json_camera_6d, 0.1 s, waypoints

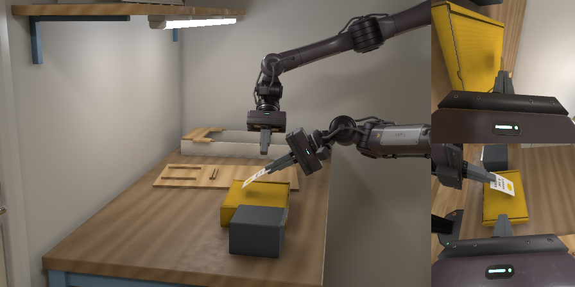R 136 18 1514, -13 85 -51, -99 -5 17, 0. L 142 63 1385, -85 45 26, -50 -86 -12, 0. Base. Camera 509, 0 -97 -23
{"right": {"position": [0.136, 0.018, 1.514], "rotation": [-0.116, -0.526, -0.843, -0.985, -0.048, 0.165], "gripper": 0.000}, "left": {"position": [0.142, 0.063, 1.385], "rotation": [-0.171, 0.230, -0.958, -0.496, -0.860, -0.118], "gripper": 0.000}, "base": [0.000, 0.000, 0.000]}

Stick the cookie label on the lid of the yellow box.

{"right": {"position": [0.126, 0.034, 1.487], "rotation": [-0.115, -0.514, -0.850, -0.984, -0.055, 0.167], "gripper": 0.000}, "left": {"position": [0.142, 0.083, 1.390], "rotation": [-0.171, 0.229, -0.958, -0.493, -0.862, -0.118], "gripper": 0.000}, "base": [0.000, 0.000, 0.000]}
